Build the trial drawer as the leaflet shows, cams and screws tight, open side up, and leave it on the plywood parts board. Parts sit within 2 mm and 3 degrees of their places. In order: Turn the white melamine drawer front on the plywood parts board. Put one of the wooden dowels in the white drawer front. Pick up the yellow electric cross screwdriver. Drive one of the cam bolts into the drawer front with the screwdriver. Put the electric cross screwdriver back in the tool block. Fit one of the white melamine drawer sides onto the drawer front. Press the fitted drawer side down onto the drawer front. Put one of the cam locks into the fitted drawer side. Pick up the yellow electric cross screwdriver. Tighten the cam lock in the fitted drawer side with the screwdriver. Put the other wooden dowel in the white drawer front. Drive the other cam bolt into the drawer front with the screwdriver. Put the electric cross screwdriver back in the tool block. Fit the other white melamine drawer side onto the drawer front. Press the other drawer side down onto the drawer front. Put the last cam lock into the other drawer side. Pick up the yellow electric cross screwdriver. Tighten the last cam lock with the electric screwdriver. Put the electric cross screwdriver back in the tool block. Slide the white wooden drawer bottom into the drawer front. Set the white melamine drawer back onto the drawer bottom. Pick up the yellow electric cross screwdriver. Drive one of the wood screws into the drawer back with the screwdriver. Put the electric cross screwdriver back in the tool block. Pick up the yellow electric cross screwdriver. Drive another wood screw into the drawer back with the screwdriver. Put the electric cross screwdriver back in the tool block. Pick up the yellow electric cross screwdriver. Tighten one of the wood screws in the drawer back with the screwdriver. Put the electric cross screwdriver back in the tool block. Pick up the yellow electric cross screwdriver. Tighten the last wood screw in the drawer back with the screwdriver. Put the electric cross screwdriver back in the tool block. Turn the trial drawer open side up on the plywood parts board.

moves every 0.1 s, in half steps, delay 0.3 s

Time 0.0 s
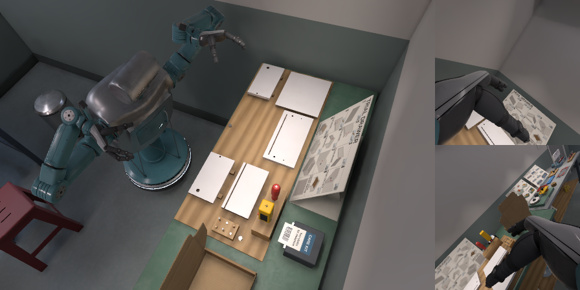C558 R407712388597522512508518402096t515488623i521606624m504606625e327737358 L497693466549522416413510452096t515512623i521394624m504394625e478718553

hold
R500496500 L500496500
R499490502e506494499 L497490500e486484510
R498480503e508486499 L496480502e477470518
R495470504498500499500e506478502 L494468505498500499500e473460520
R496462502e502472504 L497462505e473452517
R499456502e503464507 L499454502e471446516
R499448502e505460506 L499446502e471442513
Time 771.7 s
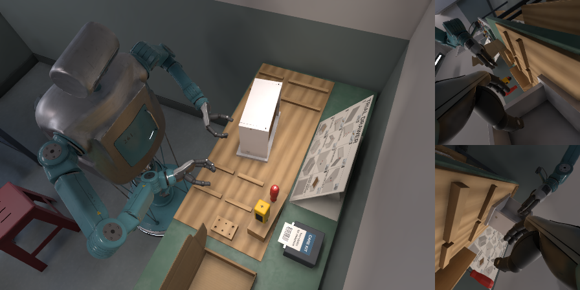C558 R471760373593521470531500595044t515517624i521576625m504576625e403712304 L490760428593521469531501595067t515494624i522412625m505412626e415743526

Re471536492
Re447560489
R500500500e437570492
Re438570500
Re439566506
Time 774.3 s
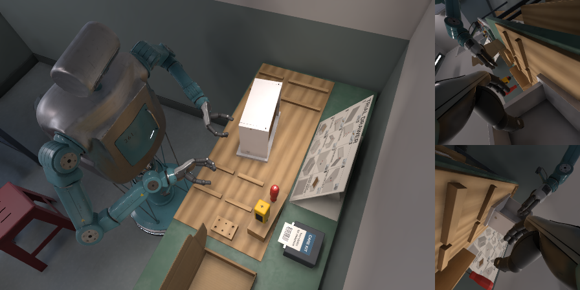C558 R472761375593521470531500595044t515517624i521576625m504576625e362758325 L490760431593521469531500595067t515494624i522412625m505412626e415744528

B494558501
B494557500
B495551500
B496542500
B497530500
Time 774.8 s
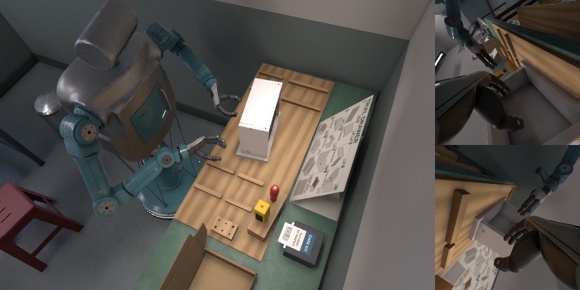C558 R483760402593521470531500595044t515517624i521576625m504576625e372758350 L501760458593521469531500595067t515494624i522412625m505412626e425744553

B498516500
hold
hold
hold
hold
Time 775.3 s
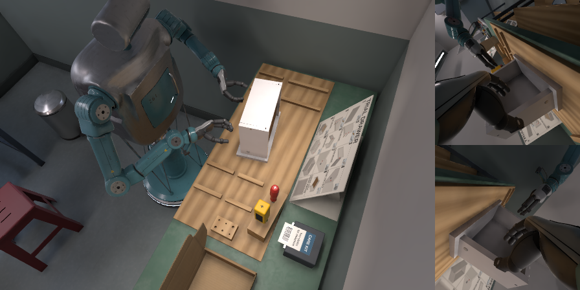C558 R490760419593521470531501595044t515517624i521576625m504576625e380758370 L508760475593521469531501595067t515494624i522412625m505412626e433743572

hold
hold
hold
R524508490m500499500 L526508491t500493500i500506500m500506500
R551514480t501512498i500493499m500496499 L551514480501500498500t500488500i500511500m500511500
R563516477t500502500i500498500m500498500 L563516477t500487500i500512500m500512500
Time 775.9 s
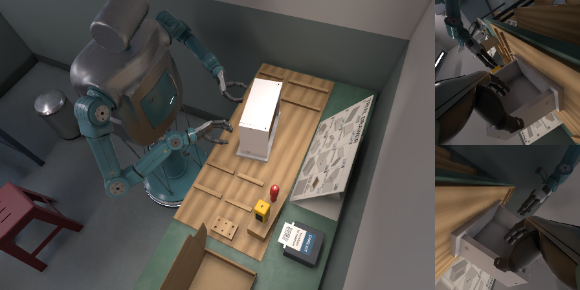C558 R489760418593521470531500595044t515517624i521576625m504576625e380758369 L508760474593521469531500595067t515494624i522412625m505412626e433744572

R560514479t500508499i500495499m500497499 L561516480t500498500i500503500m500504500
R549512483t501522494i500485497m500491498 L552512483t501489499i499507499m500504499
R541508487t500502500i500498500m500499500 L542508486t500501500i500502500m500503500
R523506492t501513497i500491498m500495499 L523506492t500497500i500505500m500505500
R508502499t499486503i500509502m500504502 L507502497t500492499i500506499m500504499
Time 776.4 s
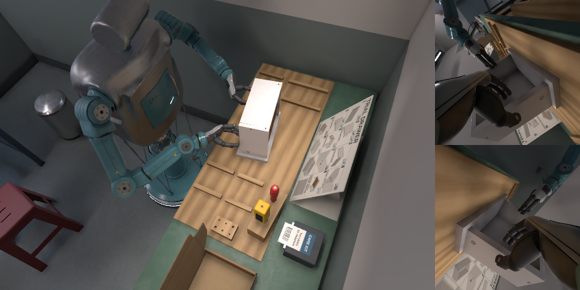C558 R501764414593521470531500595036t516523624i521572625m504574625e389756368 L520764470593521470531500595044t515483624i522423625m505424626e444747567

Lt502472492i499518495m500509497
Rt499486503 Lt500498500i500502500m500501500
R500500500500502500500t500494501 Lt499507502i500495502m500498501
Rt500499500 Lt499515503
Rt500508500i500495500m500494500 Lt500505502i500502501m500504501
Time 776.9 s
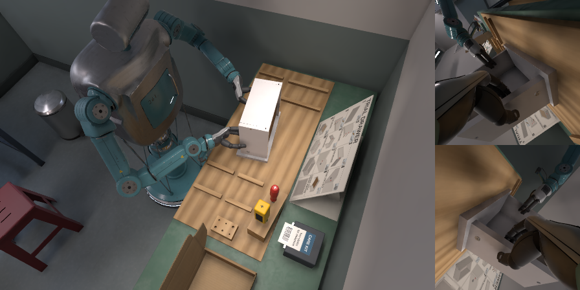C558 R507765412593521470531500595029t515526624i521569625m504571625e393755368 L525765468593521470531500595026t516472623i521433624m505429624e450748565

Rt500507500 Lt501500500i500506500m500505500
Lt500498500i500507500
Rt500505500i500495500m500494500 Li500506500m500506500
Rt500504500i500495500m500494500 Li500506500
Rt500504500m500494500 Li500507500m500505500
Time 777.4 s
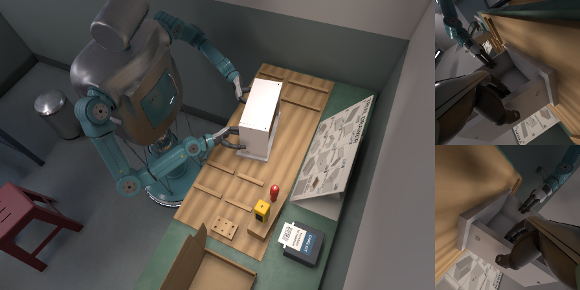C558 R507765412593521469532500595028t515525625i521568625m504568626e393756368 L525765468593521470531500595031t515478625i521433626m505432626e450748565

Rt500504500i500495500m500494500 Li500507500m500506500
Rt500505500i500495500m500494500 Li500503500m499506500
Rt500505500i500495500m500499499 Li500501499m499505500
Rt500501500i500499500m500497499 Lt500494499i500507498m500502499
Rt502518493i500489495m501492496 Lt502479494i499516494m501506496
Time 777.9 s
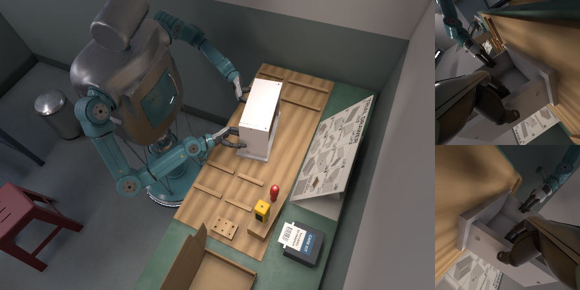C558 R507765412593521469532500595016t515531625i521562625m504561626e393756368 L525765468593521470531500595022t515477625i521440626m505439626e450748565

Rt504534483i499477489m501485493 Lt504464486i498526488m501511493
Rt506545472i498469483m501481490 Lt506458477i497533481m501515491
Rt506543474i498470484 Lt505461479
Rm501481490 Lt505461479i497534481m500516493
hold
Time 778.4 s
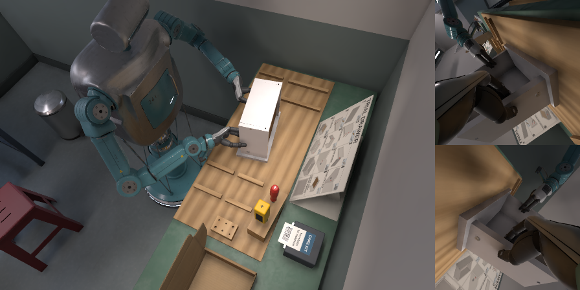C558 R507765412593521469532500595010t516535624i521559625m504560626e393756368 L525765467593521469531500595010t516468623i521444626m504443624e450748565

hold
Lt506460478m502515492
hold
hold
hold
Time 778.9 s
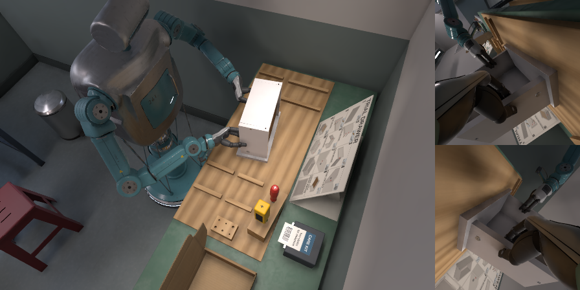C558 R507765412593521469531500595009t515536624i521559625m502559626e393756368 L525765467593521469532500595008t515467623i521445626m503444625e450748565

hold
R498498499
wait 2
R500494497 L502496504
R501488498502500501500 L503490502
R508480496504500505500 L509482501503500507500
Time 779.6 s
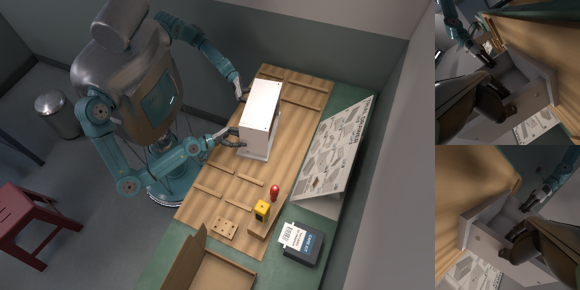C558 R507765412593521469531500595008t515536624i521559625m502559626e393756368 L525765467593521469532500595008t515467623i521444626m503444625e450748565

R512472494505500513500 L514474498505500513500
R512468494508502520500 L517470497507500522500
R509466494510504527500 L515468496509500529500
R503466495511504530500 L511468498511502530500
R498466496511504530500 L507468500511504530500e561452504
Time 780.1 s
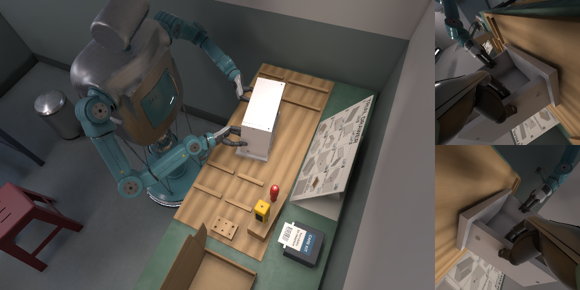C558 R508763412592527470531500595008t515536624i521559625m502559626e397752365 L526763467591527469532500595008t515467623i521445626m503444625e454745566

R491470499511504530500 L502472501511504530500e553454501
R488472499511506530500 L500474500511504530500
R486474500513506529500 L497478500512504528500
R481476499513506529500 L494480501513506529500
R480480498513506529500 L493482500512506531500
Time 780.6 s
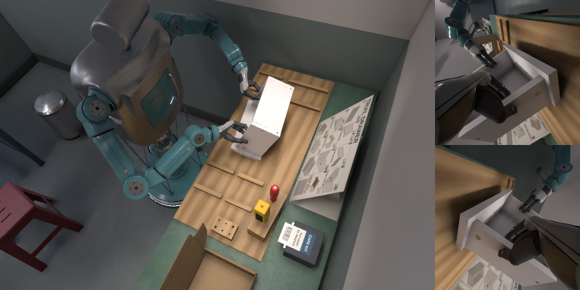C558 R508757411580553471534501594008t516536624i521559625m502559626e408742359 L528757466579554471534500594008t515467623i521445626m503444625e470734567

R480482498512508528500 L494484498513504529500
R481486496512508528500t505541475i498469483m503480489 L493488495513504529500
R482488494513508529500 L495490494512506528500
R486490492513506529500 L497492493512506528500
R489494492513506529500 L500494493515504528500
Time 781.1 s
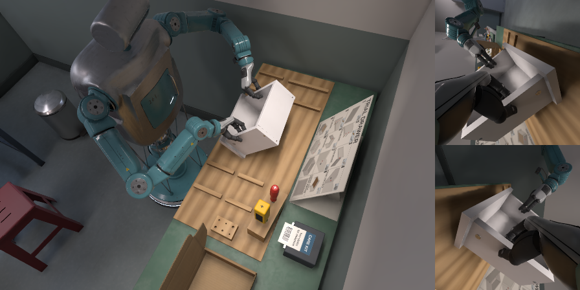C558 R503754412560576475538500592009t516536624i521559625m502560626e414736357 L525754465559577475539500592008t515467623i521444626m503444625e481728563

R494498488513506529500 L504496491515504528500
R500500486513506527500 L509500487515502528500
R509502484513504527500m504479489 L517504487515502528500t505460478i497534480
R514504483515504528500 L522506486515502528500
R526508481515502528500 L530508485515500528500
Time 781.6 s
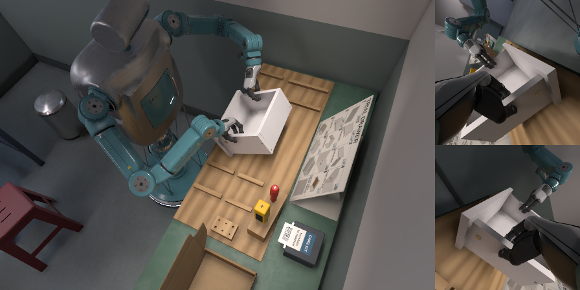C558 R498755411534593484543500590008t515536624i521559625m501559626e418732357 L524755463534592483544500590008t516467623i521444626m503444625e489728552

R532512479513502529500m500480489 L536510484517500527500
R535512478513502529500 L539512483517500527500
R535516478515500528500 L539516483515500528500
R534520480515500528500m497482490 L538520485515498528500
R533522482515500528500 L534524487516500526500
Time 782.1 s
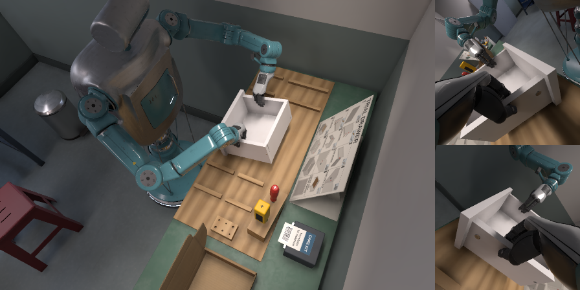C558 R503759407508600496545500589008t516536624i521559625m506559626e426728362 L529759459508600496545500589008t515467623i521444626m503444625e497728535

R526520484511500523500 L527520490513500519500
R515516489507500517500 L519514494510500514500
R506506495 L510506500507500507500
hold
Rt505542474m495482491
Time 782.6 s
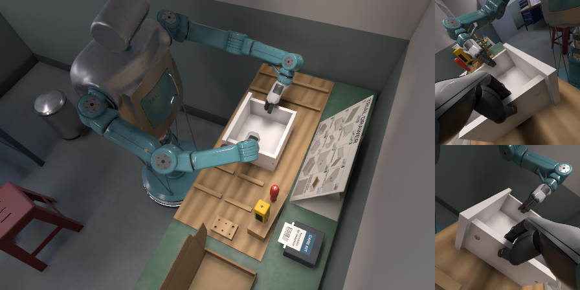C558 R510766403483598509545499589008t517536624i522559625m510559626e440720374 L536766455482598508545501589008t515467623i521444626m503444625e503723514

hold
hold
hold
Rt505535482i498475488m500484493 Lt503466484i497528485m501512494
Rt502515495i499490497m500494498 Lt501486496i499511496m501505498
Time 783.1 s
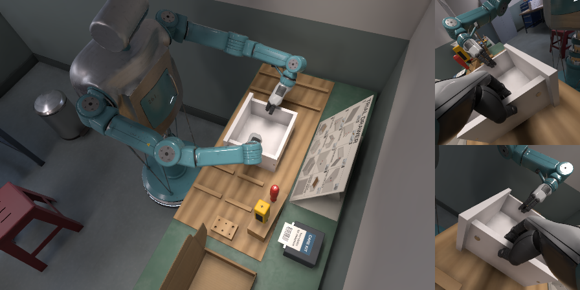C558 R511766403479597511545500589008t516536624i521559625m506559626e443718378 L537766455479597510545500589008t516468623i521445626m503444625e504720509

Rt500499500i500501500m501500500 Lt500501500i500499500m500499500
Rt500499500m501501500 Lt500501500i500499500
Rt500498500i500502500m501502500 Lt500502500i500498500m500498500
Rm500502499 L503504502t500502500m500498500
Rt499494499i500504499m500504499 Lt500505500i500495499m500495500
Rt499489500i500511499m499510499 Lt500509500i499486498m500488499
Rt499489500i500515499m499511499 Lt500510501i499483498m501486500
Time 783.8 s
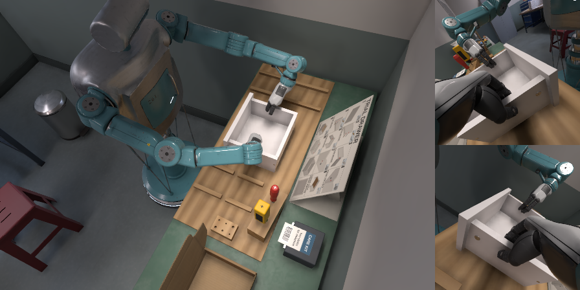C558 R511766403479597511545500589013t516533624i521561625m505562626e443718378 L537766455479597511545500589013t516470623i522442627m503442625e504720509

Ri500509501m499507500 Lt500505501i499489499m501491500
Ri500502500 Li500497501
Ri500497501
hold
Li500501500
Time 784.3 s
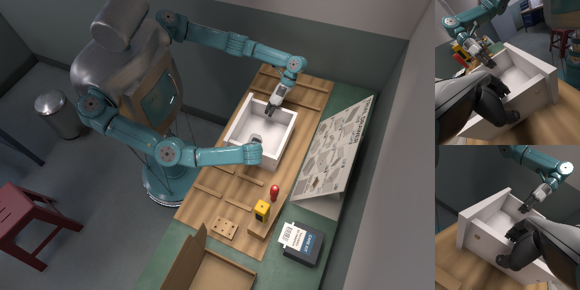C558 R511766402479597510545500589037t515523624i521575625m504573625e443718378 L537766455479597511545500589038t516479624i521426625m504428625e504720509

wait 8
L500500497
hold
hold
hold
R507462497 L505462496
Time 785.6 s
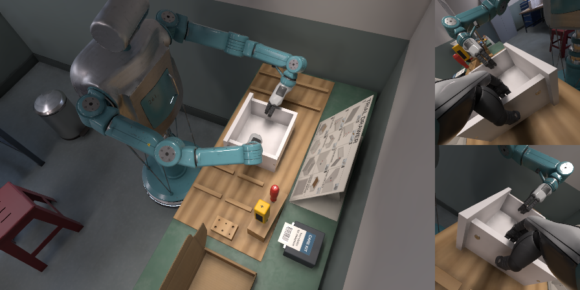C558 R511766402479597510545500589037t515521624i521572626m504573625e443718378 L537766455479597511545500589037t516479624i521427626m504427625e504720509

R512426494 L511426491498500499500
R509412491496500492500 L509412491494500491500
R501420491492500484500 L502418497492500484500
R494428488487500476500 L499428502489500477500
R488436489487500473500 L496436502487500473500
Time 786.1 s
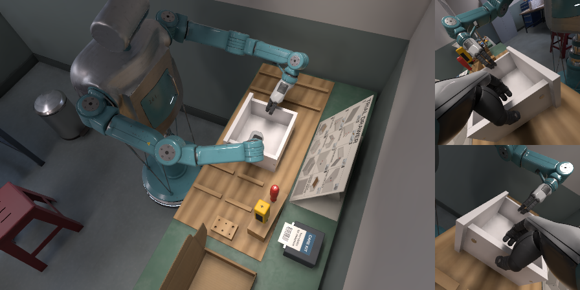C558 R512759402480597510545500589037t515521624i521572626m504573625e444714378 L539759454480597510545500589037t516479624i521427626m504427625e505717508

R485442490487500471500e464502447 L492442504485500472500
R484442491487500471500 L492442504484500471500
R484444491487498471500 L492442504484500471500e498494548
R487444491485498472500 L495444504485500472500
R487446491487500473500 L495446504487500473500
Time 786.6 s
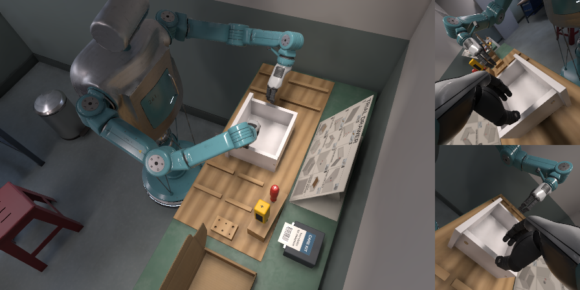C558 R512740399501600499545500589036t515521624i521572626m504573625e437713365 L539740453501600500545499589037t516479624i521427626m504427625e505716519

R489450492489500475500 L495452504487500476500
R492470494493500485500 L496470502490500486500
hold
hold
hold
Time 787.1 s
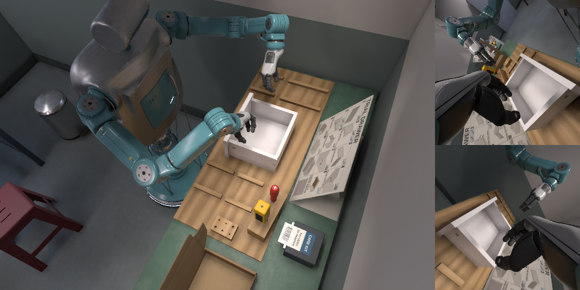C558 R509725396527596487545500589036t515521624i521572626m504573625e430711356 L538725454526596488545499589037t516479624i521427626m504427625e505714529

R500500500
hold
hold
hold
hold
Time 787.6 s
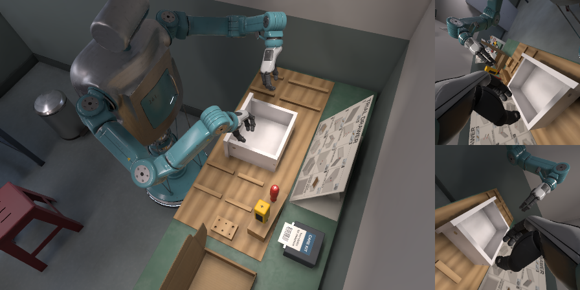C558 R509724395528595486545500589036t515521624i521572626m504573625e429711356 L538724454528595486545500589037t516479624i521427626m504427625e505714530

hold
hold
hold
hold
hold
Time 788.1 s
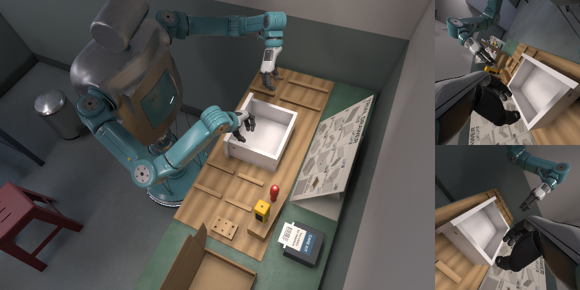C558 R509724395528595486545500589036t515521624i521572626m504573625e429711356 L538724454528595486545500589037t516479624i521427626m504427625e505714530

hold
hold
hold
hold
hold
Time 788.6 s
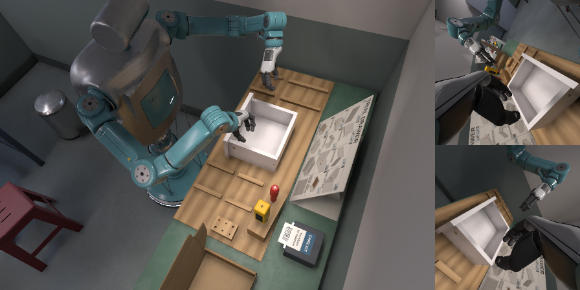C558 R509724395528595486545500589036t515521624i521572626m504573625e429711356 L538724454528595486545500589037t516479624i521427626m504427625e505714530

done
